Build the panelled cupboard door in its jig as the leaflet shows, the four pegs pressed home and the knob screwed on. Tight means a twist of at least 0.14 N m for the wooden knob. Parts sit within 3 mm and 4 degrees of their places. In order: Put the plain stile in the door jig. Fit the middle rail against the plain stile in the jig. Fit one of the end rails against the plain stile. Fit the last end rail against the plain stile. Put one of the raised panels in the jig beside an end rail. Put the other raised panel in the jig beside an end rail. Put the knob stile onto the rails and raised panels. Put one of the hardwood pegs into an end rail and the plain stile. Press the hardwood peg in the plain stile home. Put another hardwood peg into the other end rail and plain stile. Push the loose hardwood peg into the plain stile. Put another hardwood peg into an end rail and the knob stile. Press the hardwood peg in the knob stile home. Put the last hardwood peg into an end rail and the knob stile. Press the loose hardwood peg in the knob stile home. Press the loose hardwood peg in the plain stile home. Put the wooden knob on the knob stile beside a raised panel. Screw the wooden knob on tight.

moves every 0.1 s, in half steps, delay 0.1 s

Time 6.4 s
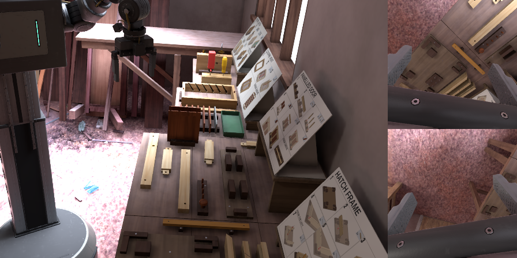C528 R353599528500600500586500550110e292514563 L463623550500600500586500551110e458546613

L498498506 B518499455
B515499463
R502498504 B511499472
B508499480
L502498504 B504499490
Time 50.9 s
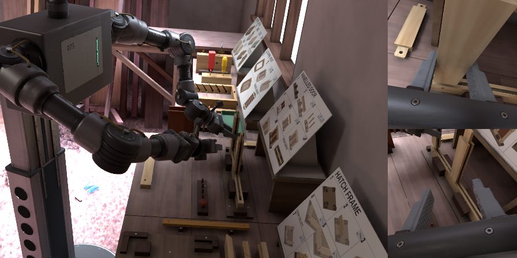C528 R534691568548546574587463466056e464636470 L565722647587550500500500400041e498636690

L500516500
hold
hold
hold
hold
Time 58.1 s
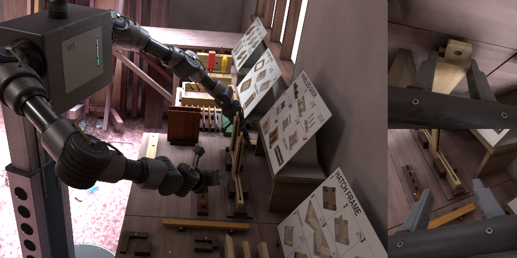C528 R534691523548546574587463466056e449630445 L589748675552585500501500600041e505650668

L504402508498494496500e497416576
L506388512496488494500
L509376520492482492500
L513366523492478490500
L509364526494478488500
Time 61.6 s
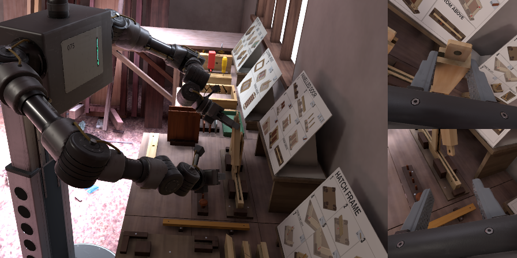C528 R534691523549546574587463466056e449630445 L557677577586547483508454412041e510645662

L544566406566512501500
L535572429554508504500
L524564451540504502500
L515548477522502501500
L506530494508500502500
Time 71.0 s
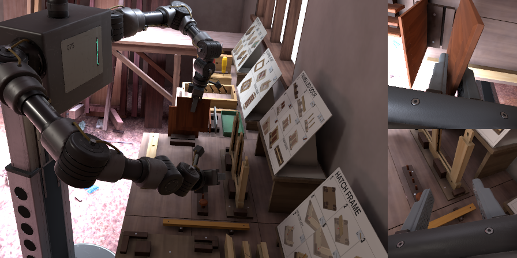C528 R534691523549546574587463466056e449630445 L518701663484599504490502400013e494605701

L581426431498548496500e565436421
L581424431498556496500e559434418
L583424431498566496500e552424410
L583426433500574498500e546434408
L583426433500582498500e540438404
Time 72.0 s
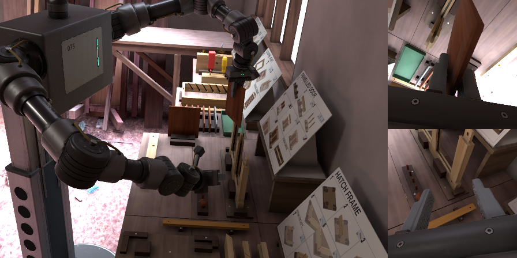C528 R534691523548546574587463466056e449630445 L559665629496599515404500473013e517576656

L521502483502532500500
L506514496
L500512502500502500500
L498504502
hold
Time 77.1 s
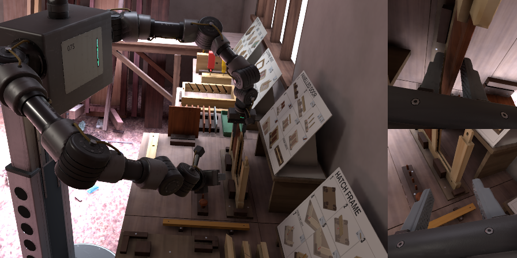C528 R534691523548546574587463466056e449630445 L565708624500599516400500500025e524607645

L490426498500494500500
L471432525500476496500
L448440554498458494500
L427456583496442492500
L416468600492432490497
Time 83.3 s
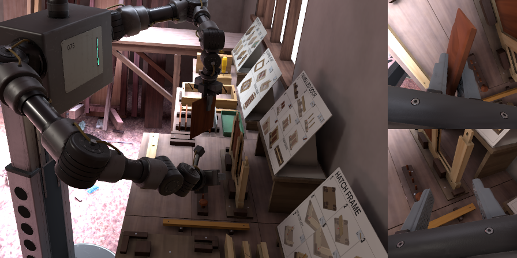C528 R534691523549546574587463466056e449630445 L528683629500600502576501435013e512590678

L572444397498454498500e536458394
L574448401498454498500e530466391
L578448403498456500500e521458387
L584450404498458500500e517466379
L586452408500460498500
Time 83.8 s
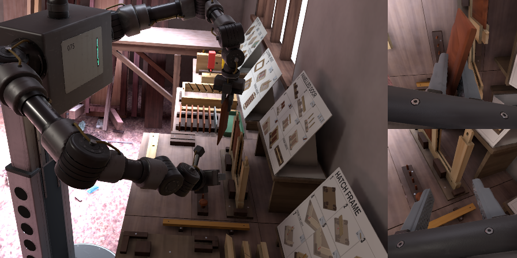C528 R534691523549546574587463466056e449630445 L548668601500600500597501474013e520579651

L573470427500466498500
L558488448500476498500
L533508475498486498500
L514514493
L502512502
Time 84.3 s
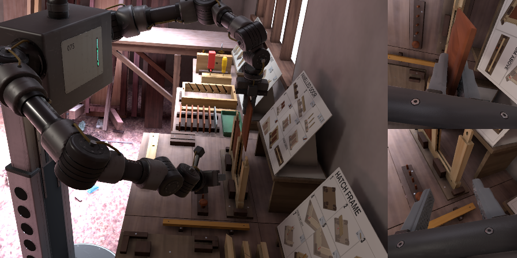C528 R534691522549546574587463466056e449630445 L564662583500600500600500499013e522578627

hold
hold
hold
L498498500
hold
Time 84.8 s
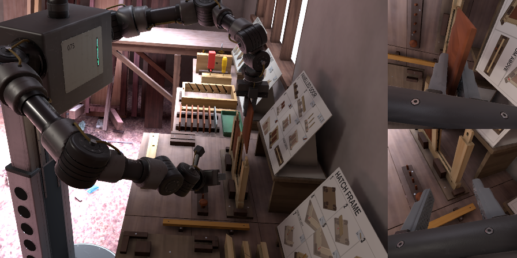C528 R534691523548546574587463466056e449630445 L565664584500600499600500500013e522579627

L498500502
L498502502
L498508500502500502500
L498514498
L498520498
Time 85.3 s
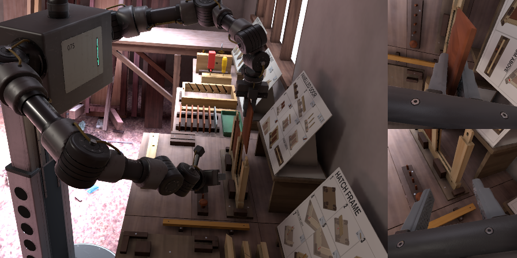C528 R534691523548546574587463466056e449630445 L564665584500600500600500500013e522580627

L500524500
L500524502
L500524502
L500520500
L498518500
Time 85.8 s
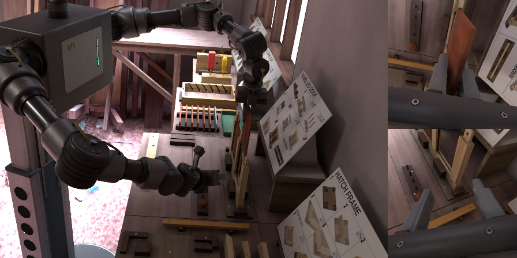C528 R534691523548546574587463466056e449630445 L564671584500600500600500500013e523584626

L498514498
L498512500
hold
L500510500
hold
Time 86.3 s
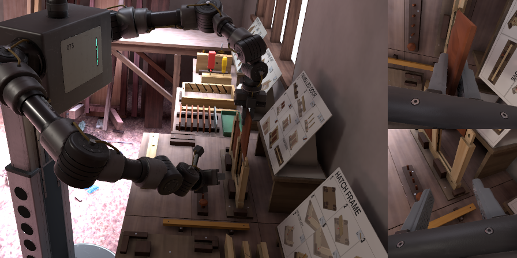C528 R534691523549546574587463466056e449630445 L564673584500600499600500500014e524586627

hold
hold
L500502500
L500498500
L500490498
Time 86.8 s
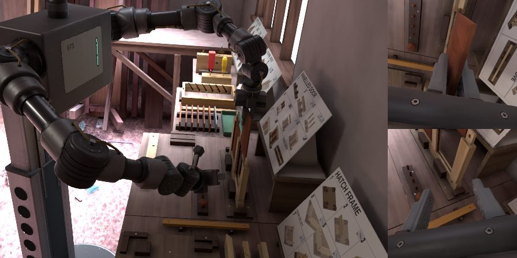C528 R534691523549546574587463466056e449630445 L564674584500600499600500500013e524586627

L500484498
L498480498
L498484500
L498490502
hold
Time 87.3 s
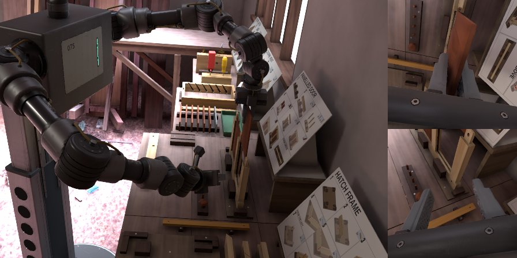C528 R534691523548546574587463466056e449630445 L564671583500600500600500500013e523584626

hold
hold
hold
hold
hold
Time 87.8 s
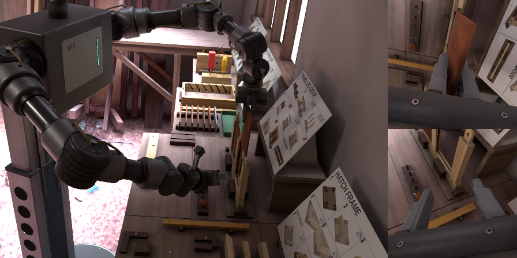C528 R534691523548546574587463466056e449630445 L564671584500600500600500500013e523584626

L498498500
hold
L498498500
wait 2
L498490500
L498480500502500500500
L500466500504500500500
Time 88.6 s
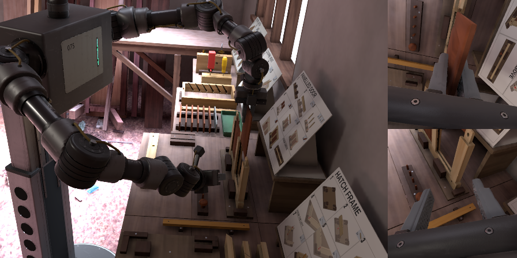C528 R534691523548546574587463466056e449630445 L564671584500600500600500500013e523584626

L500458500506500500500e491470482
L500462500e491468484
L498478500504500500500e494480488
L498496500e500498492
L500508502502500500500
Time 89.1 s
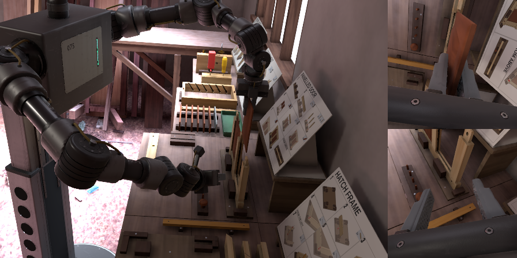C528 R534691523548546574587463466056e449630445 L564663584500600504600500500013e522578623

L500508502
hold
hold
hold
L498502500
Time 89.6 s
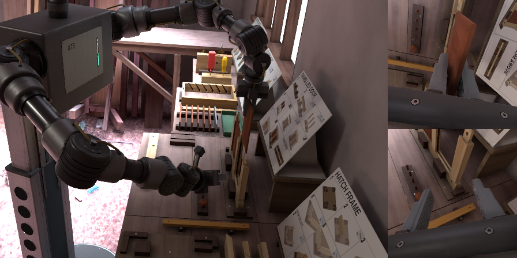C528 R534691523548546574587463466056e449630445 L564664584500600505600500500013e522579622

L500506500
L500512500
L500518500
L500522500
L500524500
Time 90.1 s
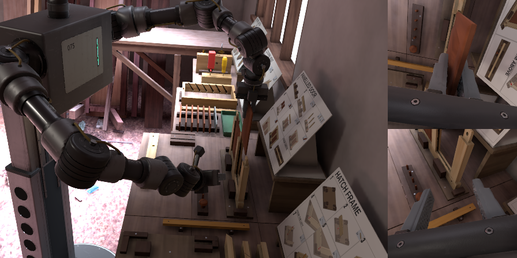C528 R534691523548546574587463466056e449630445 L564666584500600505600500500013e522580622

L500524500
L498524500
L500520500
L500516500
L500512500500500498500
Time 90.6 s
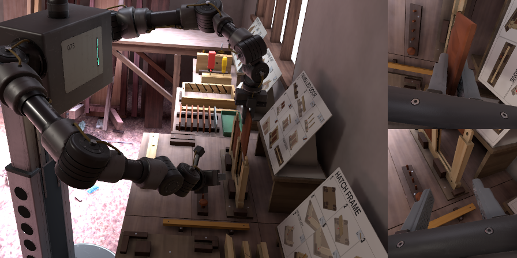C528 R534691523548546574587463466056e449630445 L564673584500600505600500500013e523584622

L498512500
hold
hold
hold
hold
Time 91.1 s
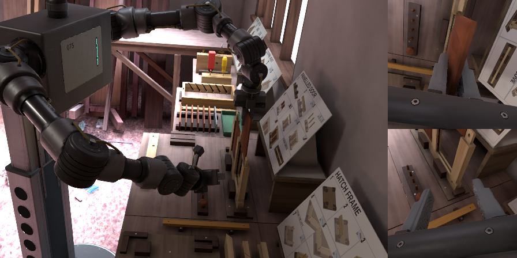C528 R534691523549546574587463466056e449630445 L564674584501600504600499500014e523585624

hold
hold
L500500500
L500496500
L500488498
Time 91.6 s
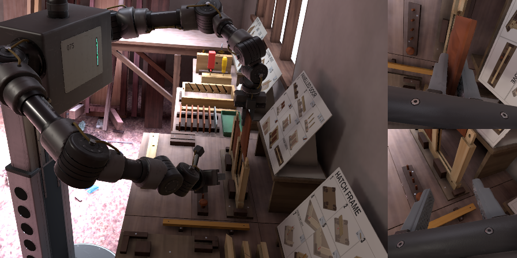C528 R534691523549546574587463466056e449630445 L564674584501600504600499500013e523585624

L500482498
L498480498
L498486500
L498492500
hold
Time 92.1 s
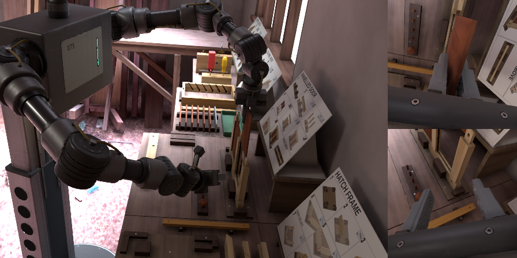C528 R534691523549546574587463466056e449630445 L564671584501600505600499500013e523583623

L500498500
hold
hold
L498502500502500500500
L500506500504500500500
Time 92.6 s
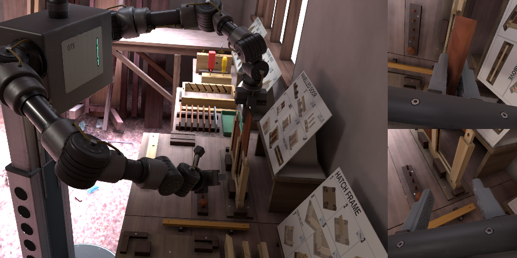C528 R534691523548546574587463466056e449630445 L564671584501600505600500500013e523583623

L500512500504500500500
L500516500
L500516500502500500500
L500510500
hold
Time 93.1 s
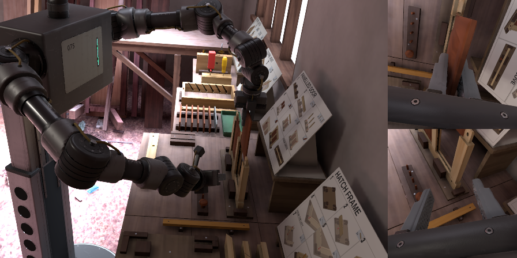C528 R534691523548546574587463466056e449630445 L564674584501600508600499500013e523585620

L498500500
L498498500
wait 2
L500512500
L498530500
L498554500
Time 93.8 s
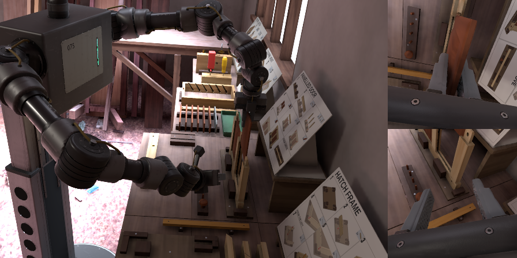C528 R534691523548546574587463466056e449630445 L564676584501600508600499500013e523586620

L500568500
L500580500e503548486
Re502494500 L500582500
L498582500
L498578500
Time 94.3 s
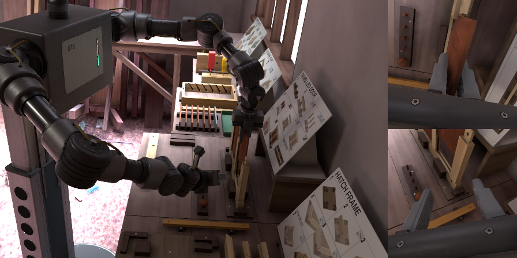C528 R534691523548546574587463466056e449630445 L564693584500600508600500500013e524597618

L498574500
L500568500
L500552500
L500536498e498540492
L498520498
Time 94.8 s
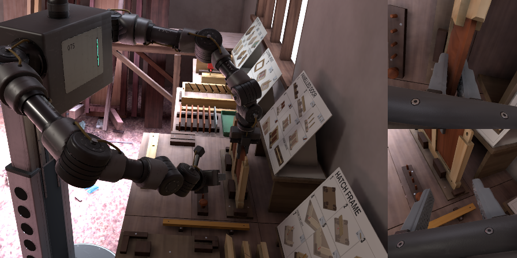C528 R534691523548546574587463466056e450629445 L564711584500600508600500500013e524610614

L498514498
hold
hold
hold
L500502500498500502512
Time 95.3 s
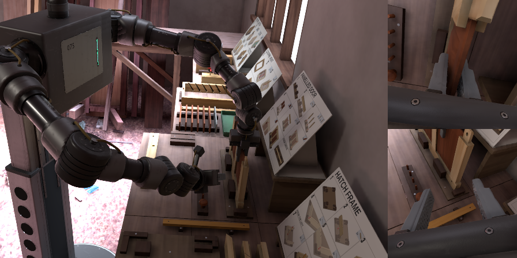C528 R534691523549546574587463466056e450629445 L564714584501600509600499500013e523614613

hold
L498502500498500500500
hold
R492504508502504508497 L500492500
R483512521509510524500 L500480498
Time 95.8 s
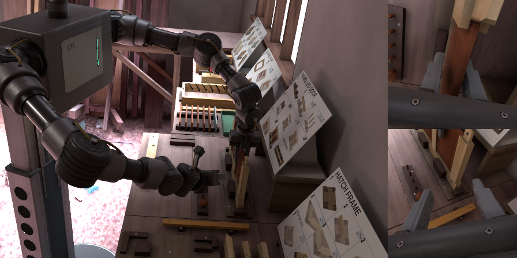C528 R534691523548546574587463466056e450629445 L564714584500600508600500500025e523614614

R466524541516522545500 L500464496
R447534564523532567500 L500446496
R431542579525542581500 L500434496
R427546583526548587500 L500428496
R427548585526552589500 L498438496
